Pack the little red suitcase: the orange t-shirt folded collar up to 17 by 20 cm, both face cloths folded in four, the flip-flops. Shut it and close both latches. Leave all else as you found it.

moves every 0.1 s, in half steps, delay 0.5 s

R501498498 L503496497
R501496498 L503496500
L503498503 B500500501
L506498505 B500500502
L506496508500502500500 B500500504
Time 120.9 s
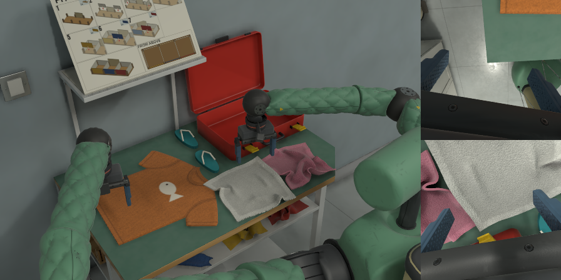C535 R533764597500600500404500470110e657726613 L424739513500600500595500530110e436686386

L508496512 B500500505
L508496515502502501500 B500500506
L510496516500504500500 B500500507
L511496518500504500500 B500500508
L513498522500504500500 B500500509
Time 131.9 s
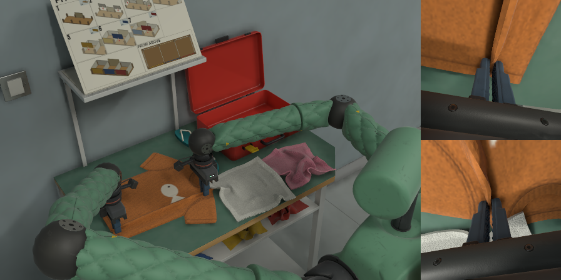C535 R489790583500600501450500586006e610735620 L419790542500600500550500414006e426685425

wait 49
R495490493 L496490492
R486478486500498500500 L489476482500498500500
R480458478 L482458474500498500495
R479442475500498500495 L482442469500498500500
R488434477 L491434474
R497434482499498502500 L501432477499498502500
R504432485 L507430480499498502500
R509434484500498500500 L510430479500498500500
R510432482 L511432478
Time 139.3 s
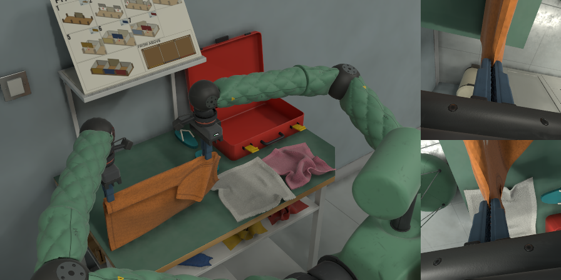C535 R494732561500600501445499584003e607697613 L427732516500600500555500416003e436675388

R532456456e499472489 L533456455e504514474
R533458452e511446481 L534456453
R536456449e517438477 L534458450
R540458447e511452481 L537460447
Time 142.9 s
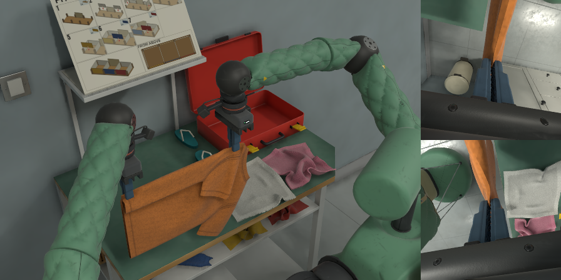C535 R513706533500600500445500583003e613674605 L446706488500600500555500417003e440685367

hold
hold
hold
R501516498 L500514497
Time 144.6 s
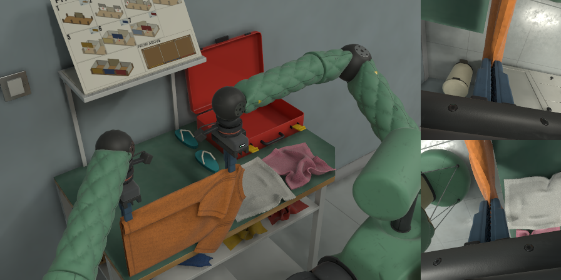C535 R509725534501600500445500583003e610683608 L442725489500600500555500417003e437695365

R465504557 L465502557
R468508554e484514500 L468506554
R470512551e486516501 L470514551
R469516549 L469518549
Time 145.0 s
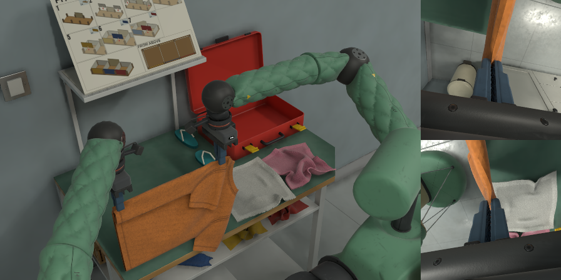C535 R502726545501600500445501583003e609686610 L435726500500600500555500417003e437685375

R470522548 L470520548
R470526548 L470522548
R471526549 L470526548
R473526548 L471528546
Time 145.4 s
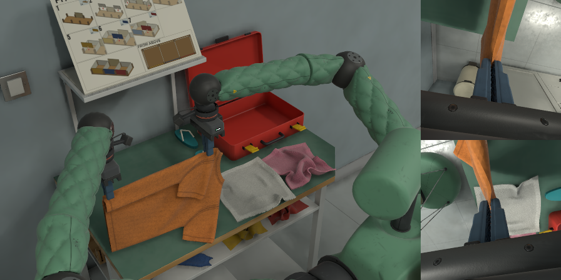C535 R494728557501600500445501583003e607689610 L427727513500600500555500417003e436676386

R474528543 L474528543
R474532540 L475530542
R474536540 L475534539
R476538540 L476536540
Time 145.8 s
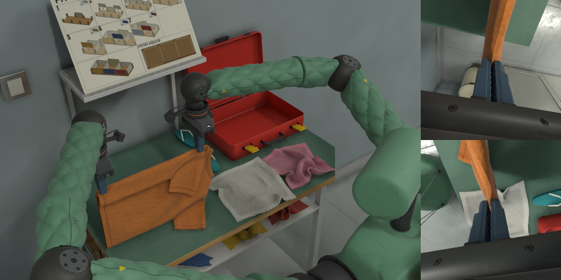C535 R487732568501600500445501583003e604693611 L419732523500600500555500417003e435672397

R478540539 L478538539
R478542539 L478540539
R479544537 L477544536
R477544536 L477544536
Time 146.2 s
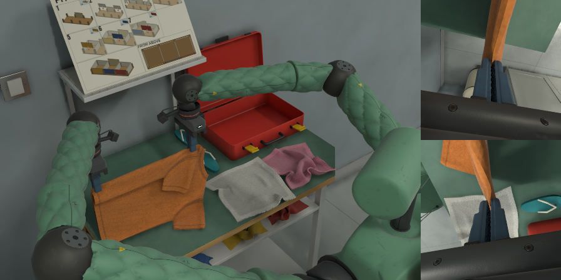C535 R480739578501600500445501583003e601698611 L413739533500600500555500417003e434671408

R479544534 L479544534500498500500
R479544534497500500500 L479544534498498499500
R482544534494500498500 L481544531494500498500
R483546533493500496500 L481544531493500496500
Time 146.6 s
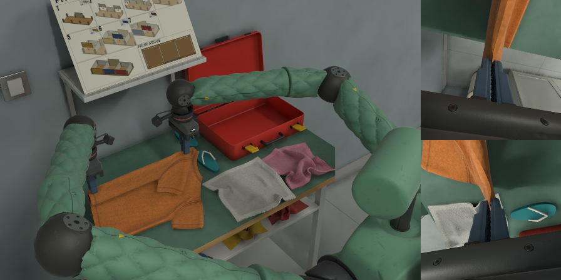C535 R474749587501600500445501583003e598705612 L407749542500600500555500417003e432673420

R483546530492500494500 L481544531491500495500
R483546530492500494500 L483546530492500494500
R481544529491500495500e459538484 L484546528492500494500
R484548528491500495500 L482546527491500495500
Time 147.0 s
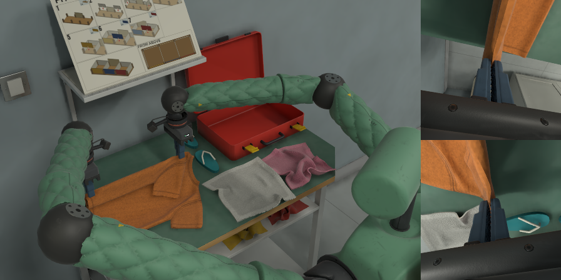C535 R469758593501600499445501583003e595710611 L402758549501600499556499417003e430675427

R484546525488500492500 L484544528487500494500
R485548527483500489500 L485546527482500490500
R485548527478500486500 L485546527478500486500
R486544525476500485500 L485544524476500485500
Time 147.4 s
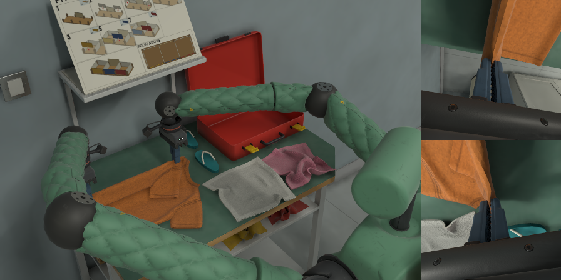C535 R465770601506600493445509583003e588718610 L397770556506600493555491417003e429681443

R489534519480500486500 L489534519480500486500
R492524512487500491500 L494524513485500490500
R499508504493500496500 L499508504
hold
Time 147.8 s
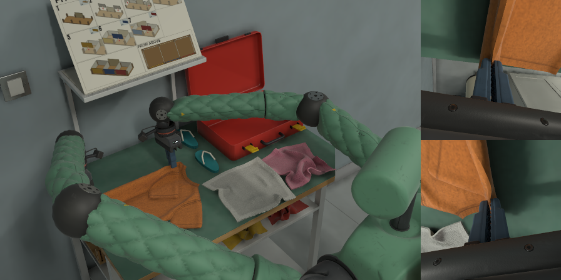C535 R461779606511598484446520582003e582724607 L394779561511598484555481418003e429686455

hold
hold
L500498500498500499500
hold
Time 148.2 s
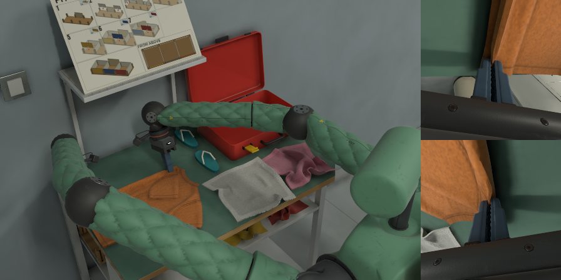C535 R458788611520593469449537578003e572733601 L391788566521593470552463423003e431695472

R503498500
R503498500
hold
hold
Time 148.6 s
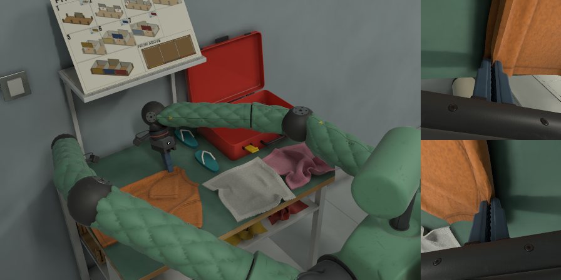C535 R458787611520593469449537577003e572733601 L391787566521593470552463423003e431695472

hold
R502498501500500500510 L502496501500500500510
R500496503500500500518 L499496504500500500518
R499494504 L498494506
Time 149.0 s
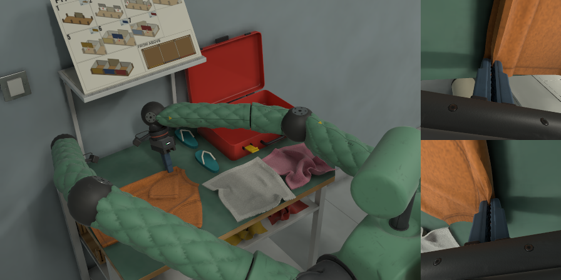C535 R458788611521593469449537577003e571733601 L391787566521593469551463423003e431695472

R498494506500500500526 L498492506499500502520e510518540
R498492506 L499490507e512516539
R498492506 L499488507502500501500e509518536
R499494504
R502496501
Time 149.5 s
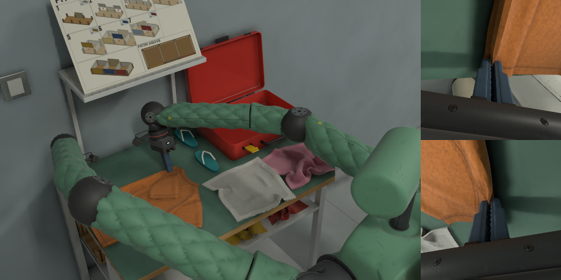C535 R457788612521593469449538577016e570733600 L390788567521593469551463423021e431696473

hold
hold
hold
hold
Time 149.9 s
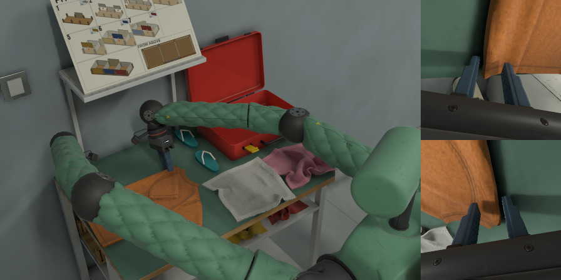C535 R456787613521593469449538577032e568732598 L389786568521593469552463423031e432695475

R498478506
R494464513
R496470507
R502488501
hold
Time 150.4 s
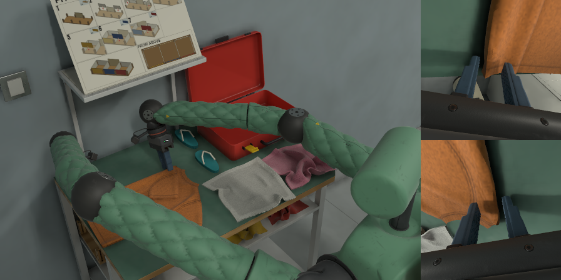C535 R456787614521593469449538577032e569732598 L389786568521593470552463423031e432695475

hold
R503486497507498504500 L501486498505500504500
R504476493512498508500 L503474497511500509500
R507464482518500513500 L505458494517500511500
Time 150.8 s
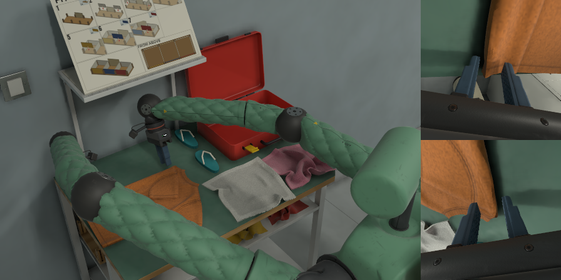C535 R455782616521593469449538577032e566730596 L389786568521593470552463423031e432695475

R510462472520500514500 L512450486520500514500
R516462456518500513500 L520448470518500513500
R522468440515500510500 L530450455515500510500
R524474431515500510500 L537458447513500509500
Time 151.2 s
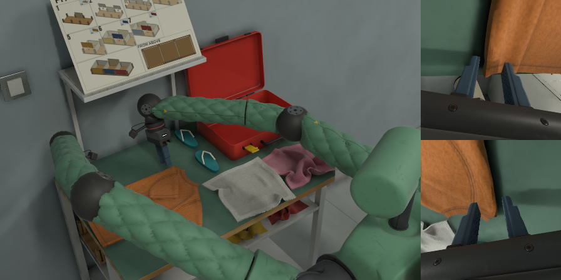C535 R454780615519594473447533578032e569728598 L389785568518594473553467422031e432692472

R525480427513500509500 L539468444513500509500
R526490425508500506500 L537482447510500506500
R528494430505500504500 L533492452506500502500
R527498431503500503500 L531498458504500501500
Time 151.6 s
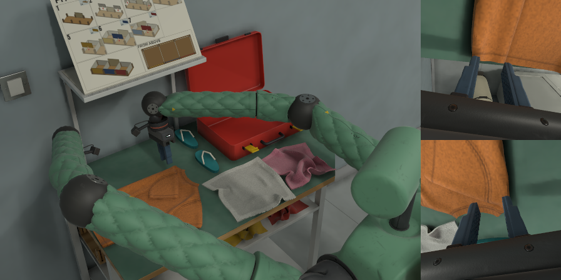C535 R457774607510598486445518582032e579721605 L393775563510598485555482418031e431683456

R527498428503500503500e504494501 L531498458503500503500
R527498428 L531496458503500503500
R528496427502500501500 L531496458503500503500e499500473
R528498427503500503500 L528496461
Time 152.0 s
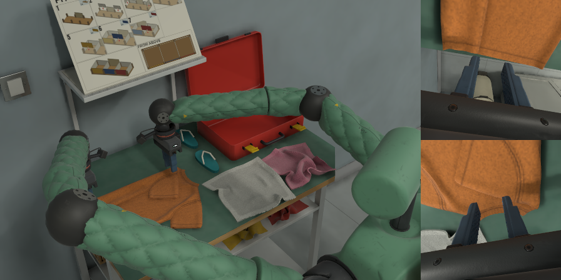C535 R462771592505600493444508583032e586717608 L400771552505600493555491417031e430678438

R528498427503500503500 L527496462503500503500
R528498427503500503500 L525498464503500503500
R527498428503500503500 L523500467503500503500
R528500427503500503500 L522500468503500503500
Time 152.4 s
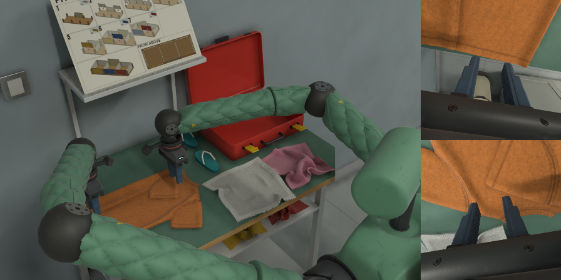C535 R467772577504600495444506583032e589715609 L406772543503600495555494417031e429677427

R528502427503500503500 L522500471503500503500
R523502438 L519500477
R519500456502500501500 L513498485502500501500
R510498479 L508498494
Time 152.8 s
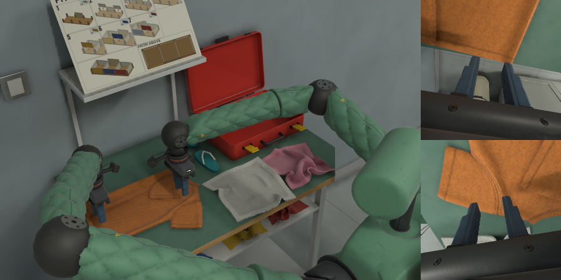C535 R472772564502600498444503583032e590713610 L410772537502600497556497417031e430677420

R505498494
hold
L503496497
L503496497
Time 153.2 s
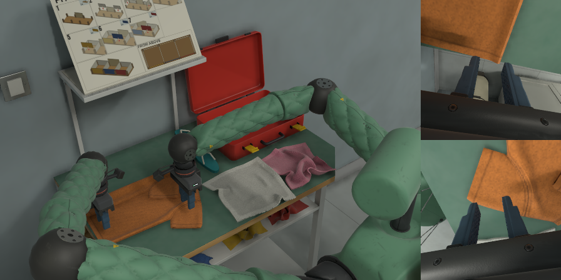C535 R477773549500600500444500583032e589712609 L414773531500600499556500417031e430678412

R503496497
R503494497
R503494497 L503496497
hold
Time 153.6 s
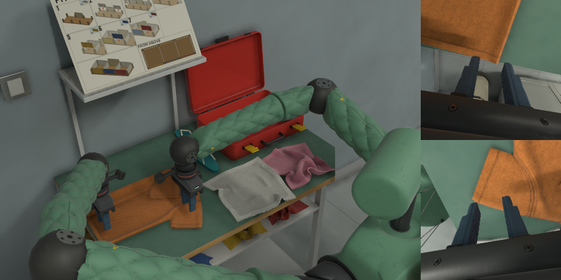C535 R477773549500600500444500583032e589711609 L414773531500600500556500417031e430678411

R504496498
hold
hold
R506506500 L501504498
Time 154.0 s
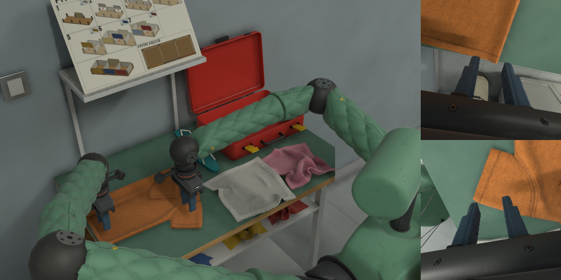C535 R477772548500600500444500583032e588711608 L414773531500600500556500417031e430678411

R507516501 L501516496
R510528501 L501528493
R510536501 L502536491500500500497
R510540501 L502540491
R508540499e492526501 L501538493
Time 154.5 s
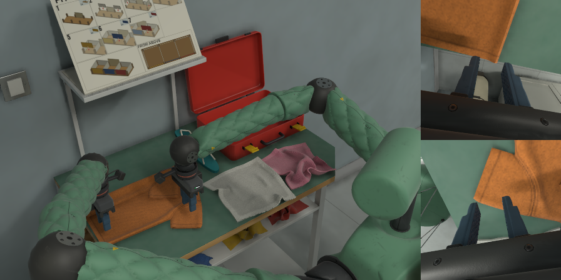C535 R478773548500600500444500583032e589711609 L414773531500600500556500417031e430678411

R506540500e490526499 L501536496
R504540498e488526498 L503536497
R504532498 L504532498
R503520500 L503520500
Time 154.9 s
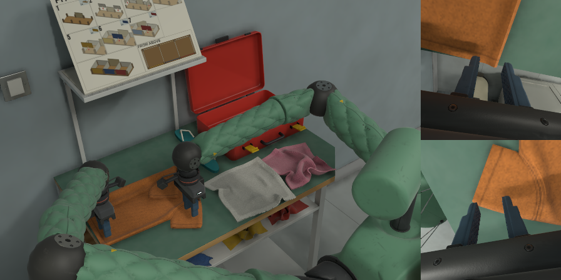C535 R479779548500600500444500583032e589714610 L414780529500600499556499417030e429680411

R503508500
R503502500500500500497
R503500500500500500496 L501502498500500500497
R503500500500500500508 L501502498500500500509
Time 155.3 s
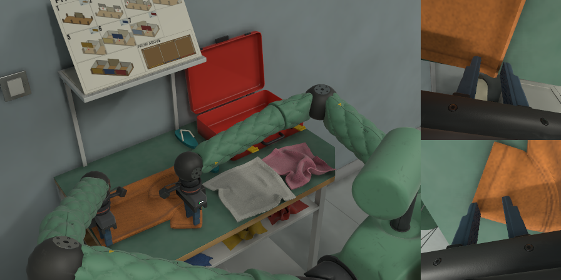C535 R480788548500600500444500583032e589718610 L413788529500600499556499417028e427683412

hold
hold
R500500500
hold
